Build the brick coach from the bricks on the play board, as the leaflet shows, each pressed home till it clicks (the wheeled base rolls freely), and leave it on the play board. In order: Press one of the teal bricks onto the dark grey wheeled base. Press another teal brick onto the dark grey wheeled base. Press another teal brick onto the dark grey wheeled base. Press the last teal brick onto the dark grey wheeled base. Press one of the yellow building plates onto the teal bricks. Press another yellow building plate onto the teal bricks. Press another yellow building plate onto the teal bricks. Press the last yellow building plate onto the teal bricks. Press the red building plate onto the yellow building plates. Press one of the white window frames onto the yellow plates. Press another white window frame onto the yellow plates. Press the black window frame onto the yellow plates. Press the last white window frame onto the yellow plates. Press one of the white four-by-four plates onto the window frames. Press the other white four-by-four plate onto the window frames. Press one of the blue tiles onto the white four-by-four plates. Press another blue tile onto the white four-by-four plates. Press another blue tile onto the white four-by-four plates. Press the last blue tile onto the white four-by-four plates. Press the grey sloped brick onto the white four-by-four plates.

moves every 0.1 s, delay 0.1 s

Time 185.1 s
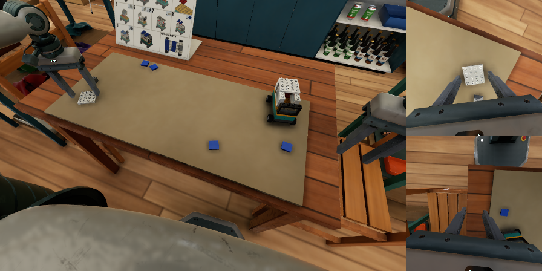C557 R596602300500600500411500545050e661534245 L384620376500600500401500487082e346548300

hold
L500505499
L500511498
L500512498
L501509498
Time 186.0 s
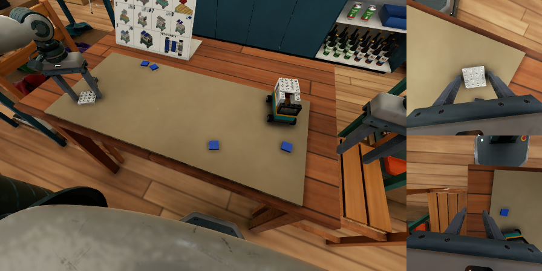C557 R596602300500600500411500545050e661534245 L385624376500600500401500487063e347548300

L500498499500500500490
L500499499500500500490
L500499499500500500490
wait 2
L501498499
L501494499
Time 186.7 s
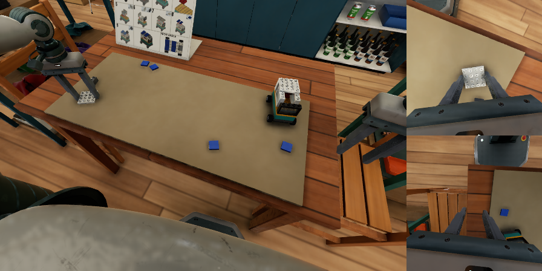C557 R596602300500600500411500545050e661534245 L384624376500600500401500487063e347548300

L502489499
L510480498
Re500501501 L521472496500501500500e503492507
L542466493500502500500e508489514
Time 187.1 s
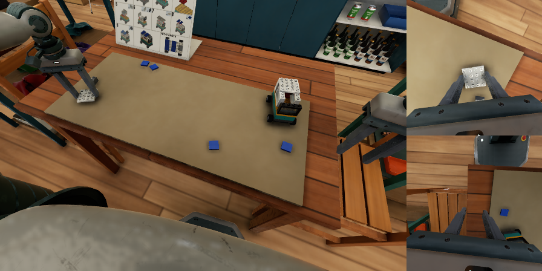C557 R596602300500600500411500545050e661535245 L387619376500600500401500488063e347547300

L561462490500503500500
L577460488500504500500
L584460487500504500500
L587460486499504500500e531480545
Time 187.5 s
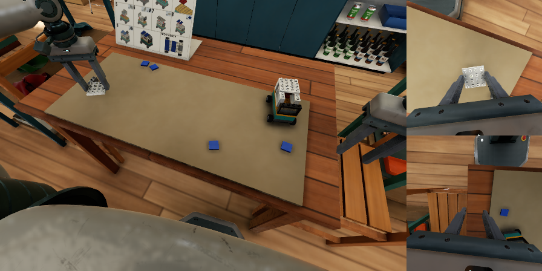C557 R596602300500600500411500545050e661535245 L408607373500600501400500491063e352543309

L588461486499504500500e536478548
L588460485499504500500e543473550
L589461485500504499500e549472550
L589461486500504499500e555472550
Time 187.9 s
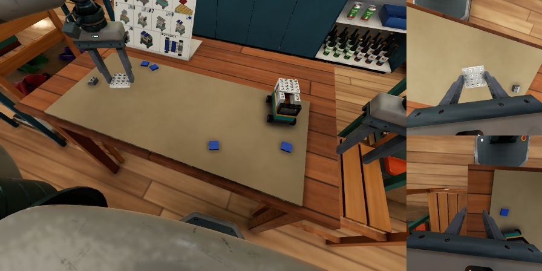C557 R596602300500600500411500545050e661535245 L437595368499600500400499496063e364535324

L589463486500504499500e560470548
L589470486499504499500e565472546
L588478486500504499500e570475543
L588487486500504499500e574481540
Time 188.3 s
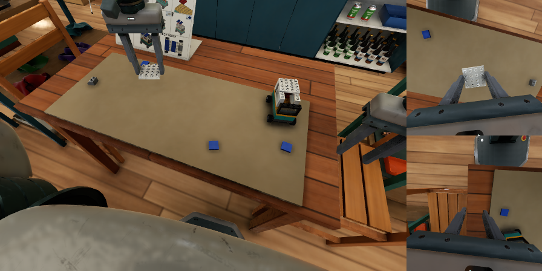C557 R596602300500600500411500545050e661535245 L461586365500600500400500499063e379528336

L588494486500504500500e578485537
L588498486500504500500e580489533
L588500486500505499500e581489527
L588500486500505499500
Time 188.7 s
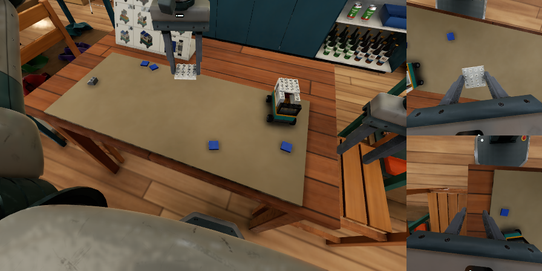C557 R596602300500600500411500545050e661535245 L490583361499600500400499504063e403522348

L588499486500504499500
L588499486500504499500e586495512
L588499486501504499500e587496506
L588499486501504499500e587497500
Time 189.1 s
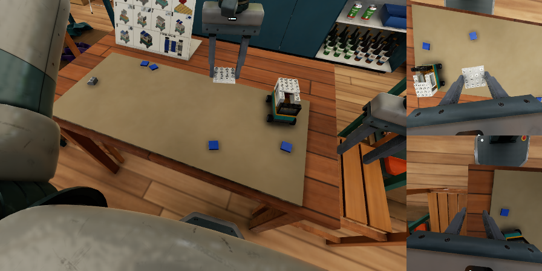C557 R596602300500600500411500545050e660535245 L522584356499600499400499509063e437518355

L587501486501504499500e587501495
L587508486500504499500e587507491
L585516487500504499500e585513487
L578527488501504499500e577519485
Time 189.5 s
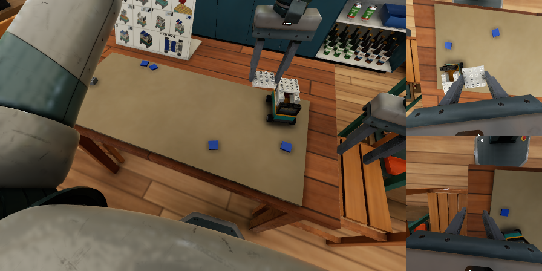C557 R596602300500600500411500545050e660535245 L550586351499600499401499514063e465519352

L566532490
L546530494501502498500
L526522497
L510513500
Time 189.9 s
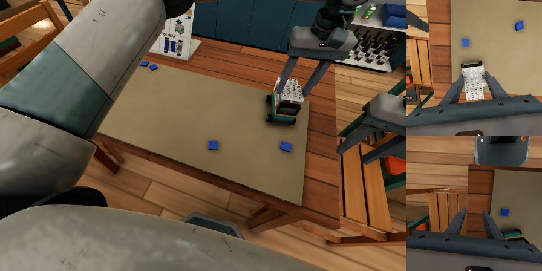C557 R596602300500600500411500545050e660535245 L568595349499600500401499517063e482526348

hold
hold
hold
hold
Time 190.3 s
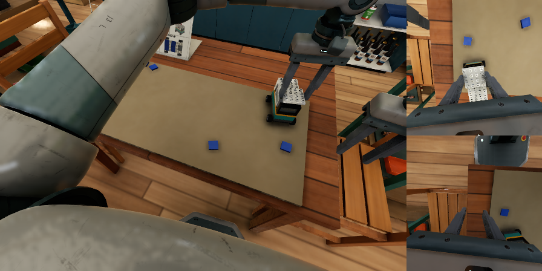C557 R596602300500600500411500545050e660535245 L569597349500600500401500517063e483527348

hold
hold
L497499499
L497499499
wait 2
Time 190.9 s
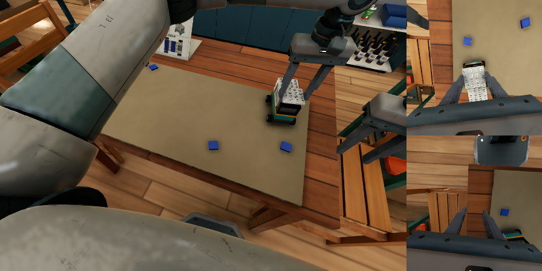C557 R596602300500600500411500545050e660535245 L568597349500600500401500517063e483527349

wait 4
L498502499
L498505499
L498506499
L498504500
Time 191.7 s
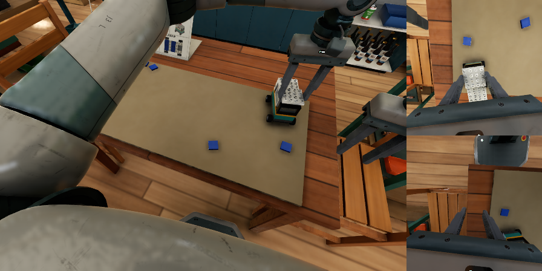C557 R596602300500600500411500545050e660535245 L568597349500600500401500517063e483527349

L499502500
L499501501
L499501501
L499502500
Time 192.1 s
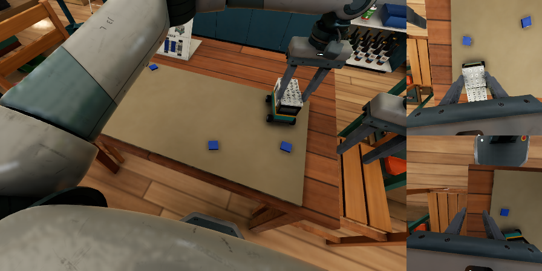C557 R596602300500600500411500545050e660535245 L568599349500600500401500517063e483528349

L499506499
L499510499
L499513499
L499516499
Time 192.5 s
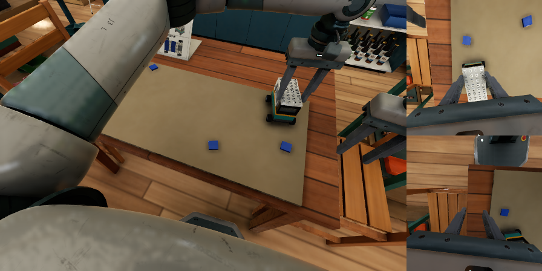C557 R596602300500600500411500545050e660535245 L568600349500600500401500517063e483529349

L499516500
hold
L499507499
L498501499
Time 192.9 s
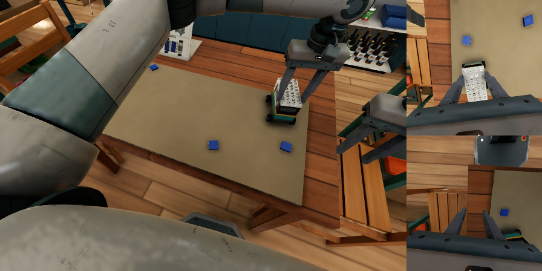C557 R596602300500600500411500545050e661535246 L569600350501600500401501517063e483530350

L498499499
hold
hold
hold
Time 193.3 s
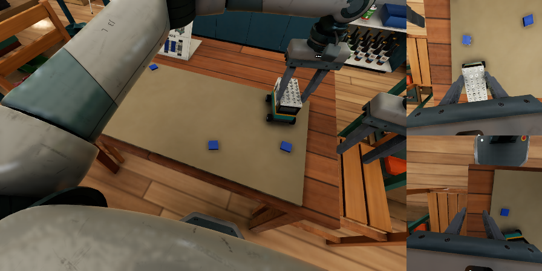C557 R596602300500600500411500545050e660535245 L568600349501600500401501517063e482530349

hold
L499499499500500501500
Le504499498
hold
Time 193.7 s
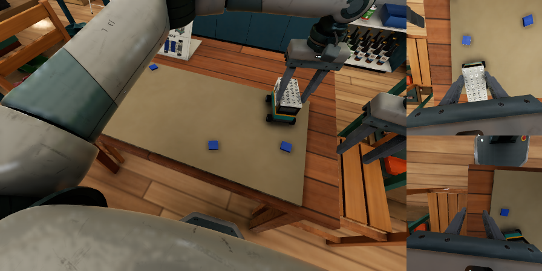C557 R596602300500600500411500545050e660535245 L568600349501600500401500517063e483529349

L499499499500500500510
L498499499500500500509
hold
hold
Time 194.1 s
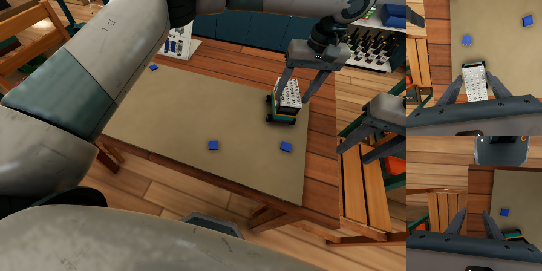C557 R596602300500600500411500545050e660535245 L568600349500600500401500517072e483529349

L499499499
hold
R498499500 L499498499
R493502503 L499492499
R486507508e494498519 L498484500
R472516517e488499538 L492473504500499500500
R458524525e480501556 L482465510500497500489
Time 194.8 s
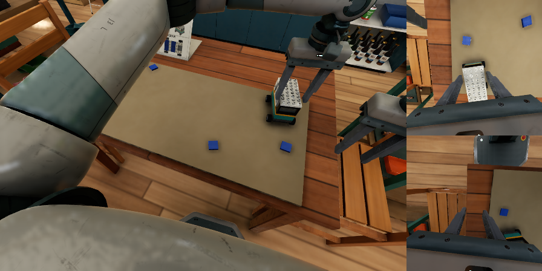C557 R594603301500600500411500545050e659535247 L568599349500600500401500517072e483528349

R447530532 L463468521500494500500e469480507
R442534535 L446476530500491500490
R444533534 L431487539500488500500
R451530530 L424494542500486500500e431499516
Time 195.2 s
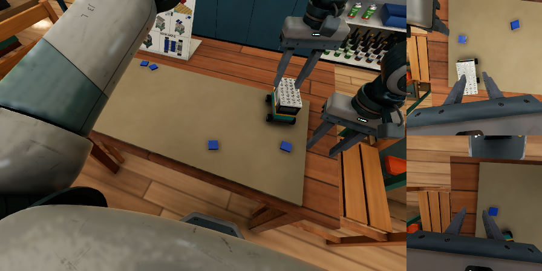C557 R580611310500600499411500545050e652535267 L559589355500600500401500512050e474522351

R465523521 L421498544499486500500e429502513
R479516512 L421499545500486500500e430503509
R490509505 L420499545500486501500e432504505
L420499545500486501500e436506502
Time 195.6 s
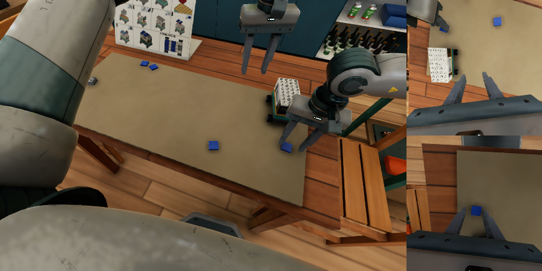C557 R567621318500600499411500545050e643540283 L532588370501600500400501494050e445522355

L420500545500485501500e439507499
L420502545500485500500e440508496
R499499499 L420510545500485500500e444512495
L420518545500486500500e448516494
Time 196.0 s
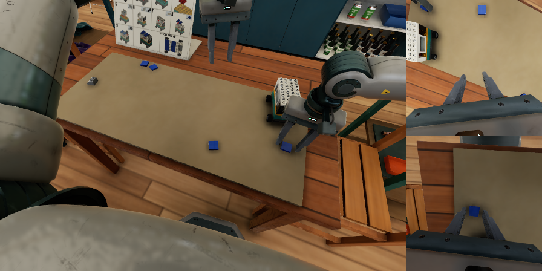C557 R567621319500600500411500545050e643540283 L510588384500600500402500480050e430523355

L421529545500486501500e454522494
L421536546500486501500e456525492
L421541546501486501500e462526493
L420542546501486500500e466527493
